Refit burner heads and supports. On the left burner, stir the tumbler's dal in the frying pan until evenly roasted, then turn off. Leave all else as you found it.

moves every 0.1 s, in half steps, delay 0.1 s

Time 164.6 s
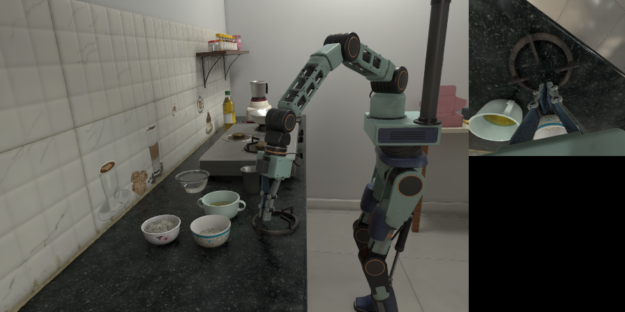C517 R518608470479597487555500416004e589494529

R499456498
R499428498
R501414502502500499500
R501408502
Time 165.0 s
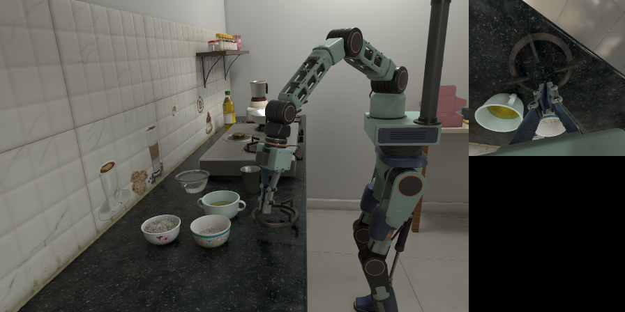C517 R517600470479597486555500416004e591490530

R499404498
R500406500
R500408500
R500424500
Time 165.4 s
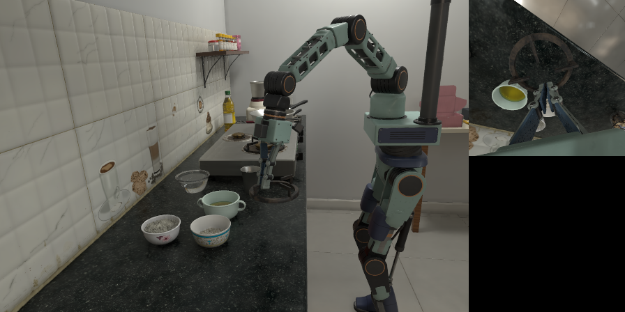C517 R518580470479597487555500416004e595481533

R500446500
R499470498
hold
R500498500
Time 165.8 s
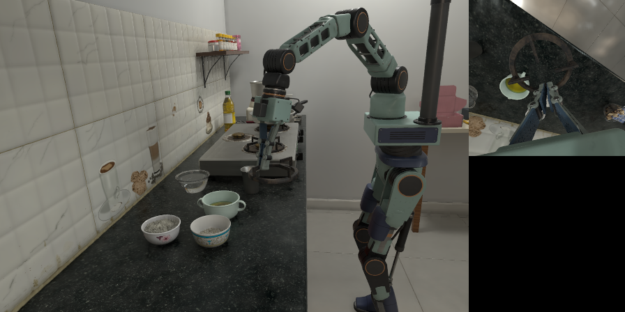C517 R518567470479597487555500416004e596476534

hold
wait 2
B500499500
B500496500
B500492500
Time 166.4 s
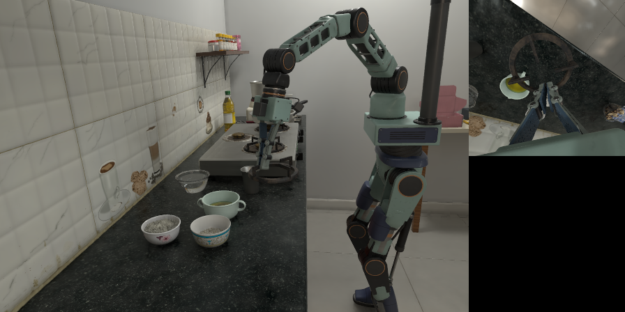C517 R518567470479597487555500416004e596476535

B500487500
B500483500
R501498502 B501479500
B501475500
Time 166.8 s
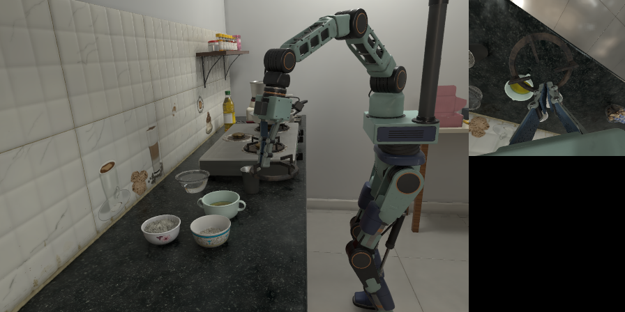C517 R519567476479597487555501416004e598477539

B501473500
B500470500
B500467500
B501465500
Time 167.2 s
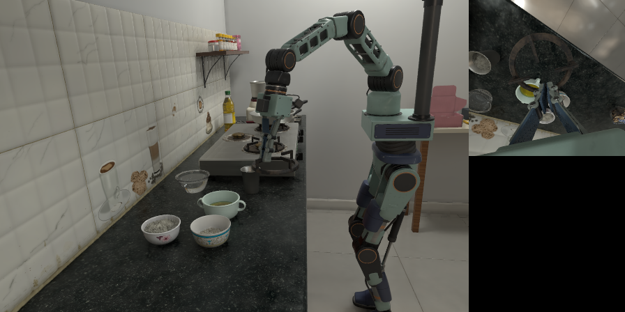C517 R521567488479597487555500416004e600476551

B501464500
B501463500
B501462500
B501461500
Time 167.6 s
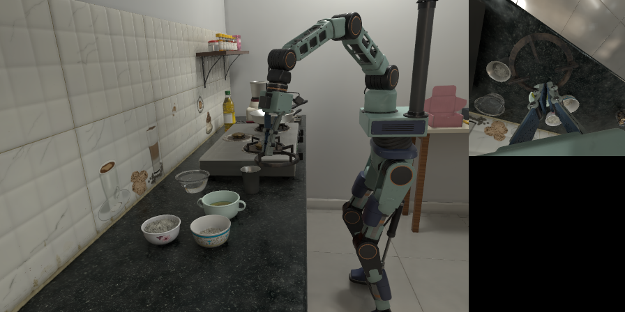C517 R524567504479597487555500416004e603476566

B500462500
B500464500
B501466501
B501467501
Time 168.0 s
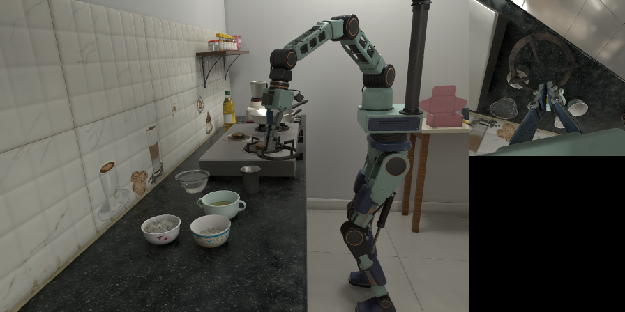C517 R528567520479597487555500416004e606476582

B501469500
B500472500
B500475500
B500478500
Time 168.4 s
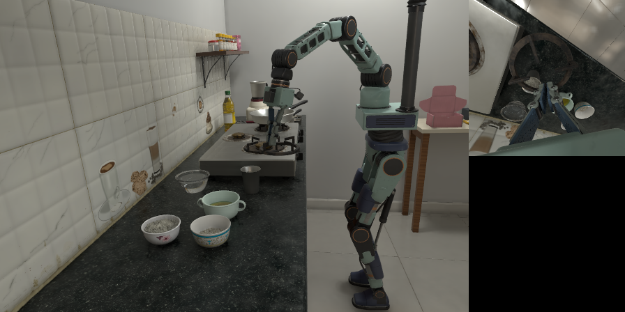C517 R530567533479597487555500417004e609476596

B501482500
B501486500
B500490500
B500495500
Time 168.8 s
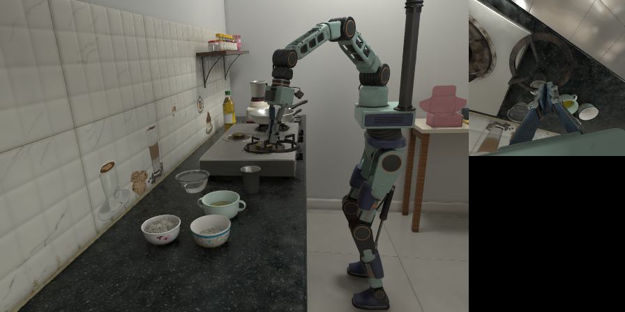C517 R532567540479597487555500417004e611476604

hold
hold
hold
hold
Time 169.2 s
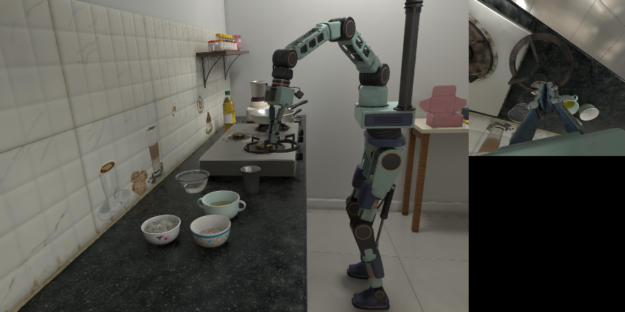C517 R532567540479597487555500417004e611476605

R492498529
R481498560
R473496587
R470496596
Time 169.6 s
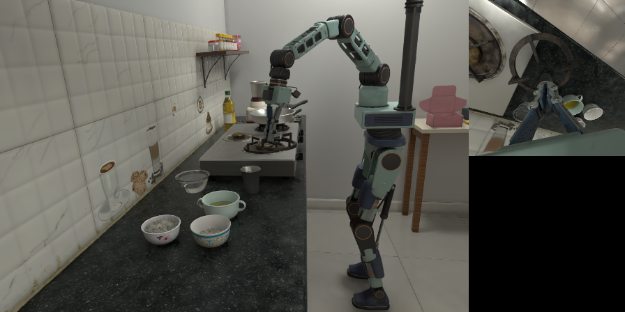C517 R529567549479597487555501417004e610474608

R469498599
R468498600
R468498602
R470498601
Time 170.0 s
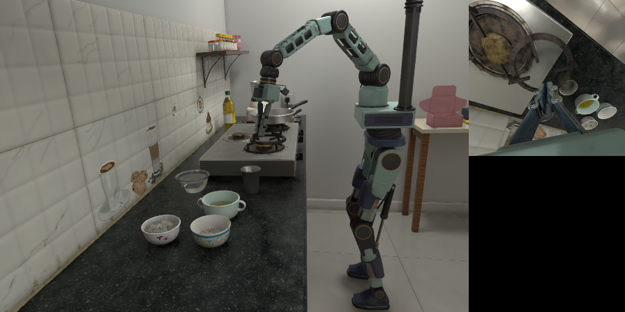C517 R522567570479597487555500417004e608469619

R469496599
R469496597
R469500599
R468498602
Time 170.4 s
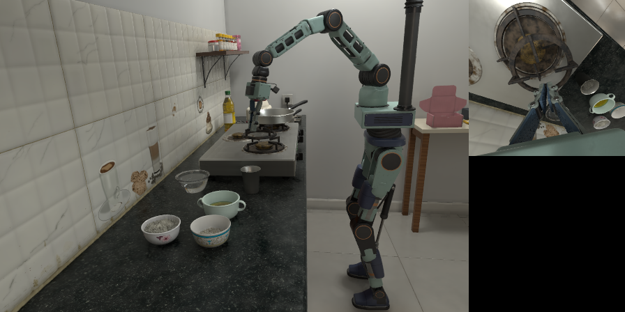C517 R515567592479597487555501417004e605466630

R468496600
R469496597
R469498599
R469500599
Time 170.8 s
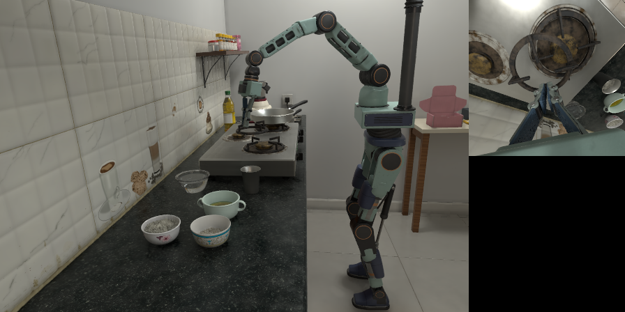C517 R508567614479597487555501417004e602466641

R468500600
R468498600
R468496600
R469500597
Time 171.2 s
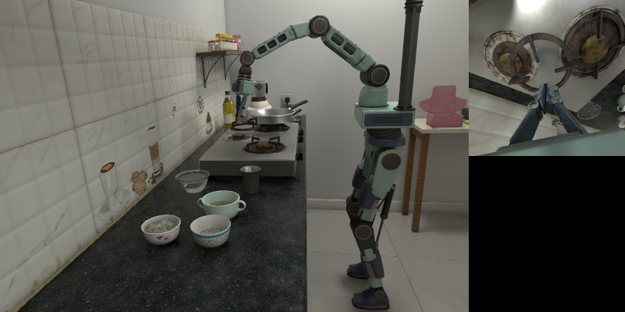C517 R501567636480597487555501417004e598470651

R470508595
R473518582
R484536550
R495546515
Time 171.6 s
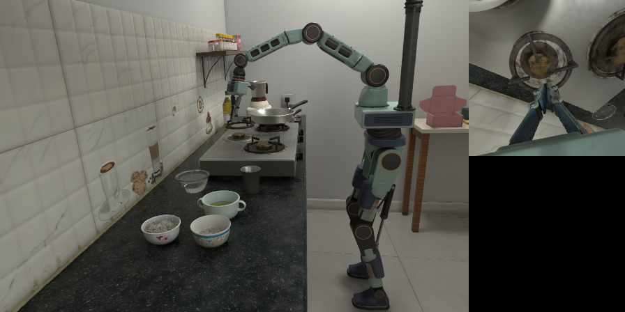C517 R495570655480597487555501417004e594476661

R501532497
R501510497
hold
hold
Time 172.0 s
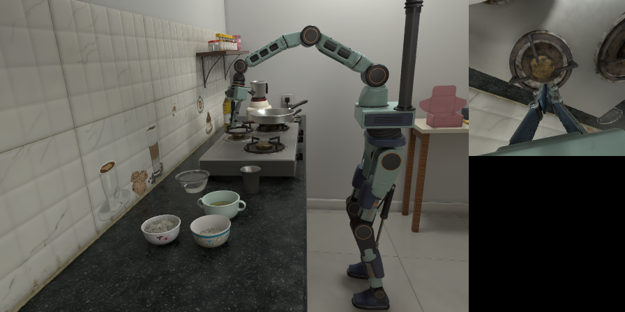C517 R494576655479597488555501416004e592479662

R496512495
R491526493
R491534495
R496530500
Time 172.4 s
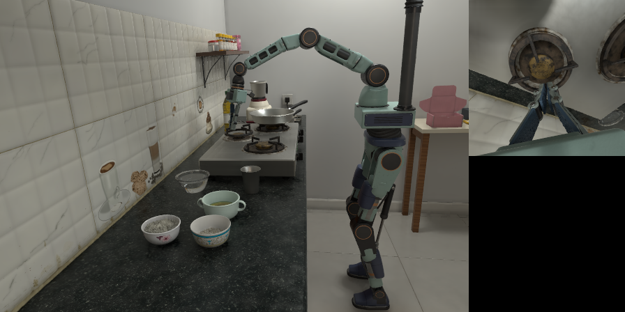C517 R493580654479597488555501417004e591481661

R500524500
R503522501
R502512499
hold
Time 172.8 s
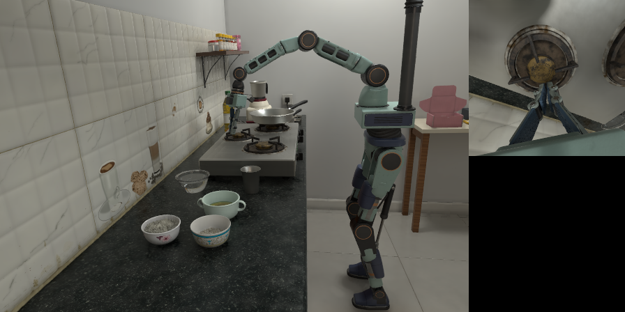C517 R493584654479597487555501416004e589484662

R500506500499500498500
hold
hold
R500508500500500500518
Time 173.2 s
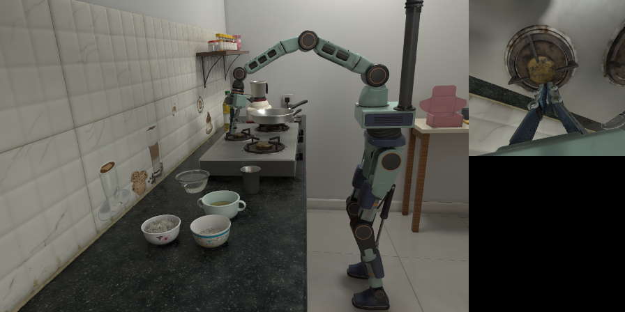C517 R493584654479597487555501416004e589484662

hold
hold
hold
R502494499
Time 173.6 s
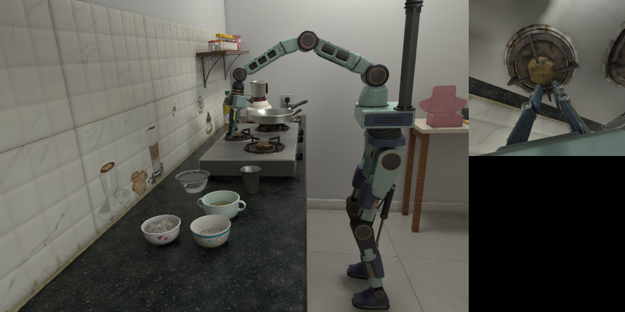C517 R493585654479597487555501416024e589484662

R500468500
R500438500
R501414502
R507404501501502497516
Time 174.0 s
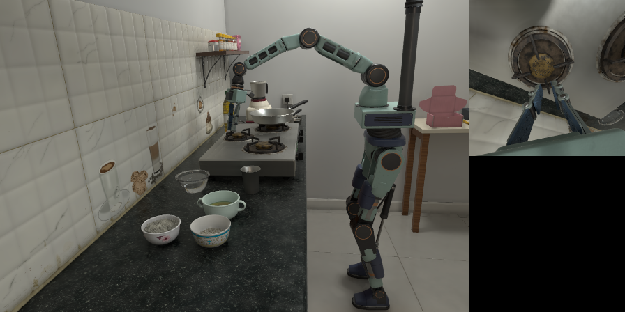C517 R493576654479597487555501416024e590481662

R538418502508510494500
R572444501516516491500
R596470502521522489500
R606490504523524488500
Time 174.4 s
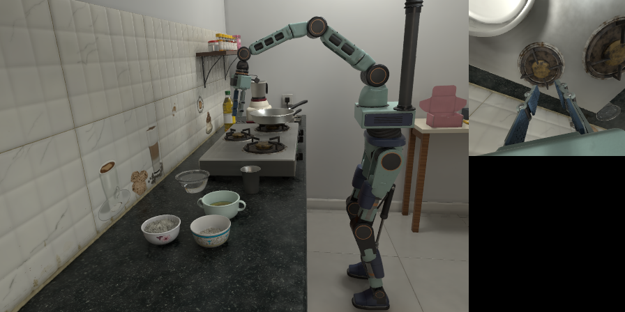C517 R503561655482598496548505412040e598470658

R609500507523524488500
R608500510524522490500e559452450
R607500514524522495500
R608500516523520497500
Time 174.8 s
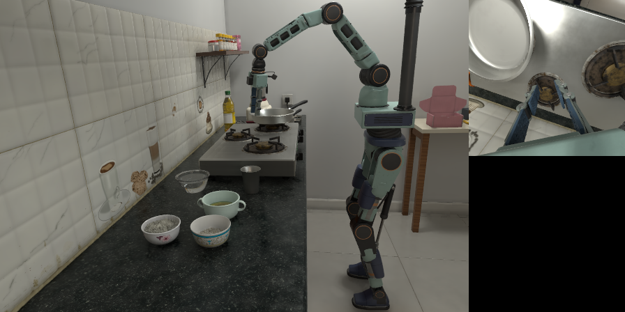C517 R526560656489598515533518407040e612457648

R608498521523518497500
R603498520521518498500
R587500516519516499500
R566500514514510498500
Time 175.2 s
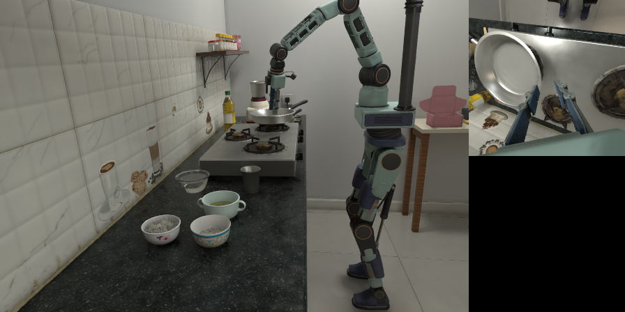C517 R548560660492595531520532407040e627448642

R536502509508506499500
R512502504
hold
hold
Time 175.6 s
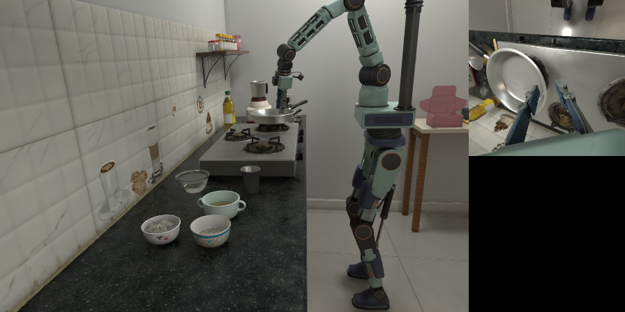C517 R555560662493593536517537409040e632445641

R497520519
R493542535
R493552535501500497500
R494552528
